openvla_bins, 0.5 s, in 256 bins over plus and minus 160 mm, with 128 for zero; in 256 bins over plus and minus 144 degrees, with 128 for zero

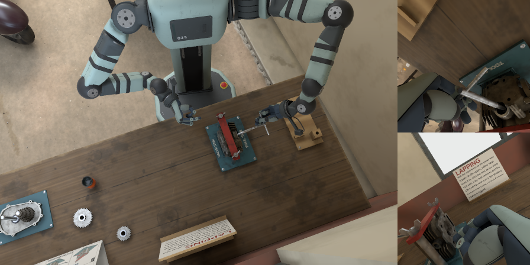R -1 -57 1315, 98 20 9, -16 94 -29, 0, tips 17 37 67, 15 40 104, 5 37 62, -8 34 55. L 217 -39 1270, -91 37 20, -12 23 -97, 0, tips 12 -52 97, 18 -36 103, 4 -25 95, -9 -37 47. Base. Camera 1335, -2 -31 -95

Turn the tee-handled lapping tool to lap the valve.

128 129 128 128 128 128 0 128 128 128 128 128 128 128 128 128 128 128 128 127 131 119 161 114 121 0 128 128 128 128 128 128 128 128 128 128 128 128 128 128 128
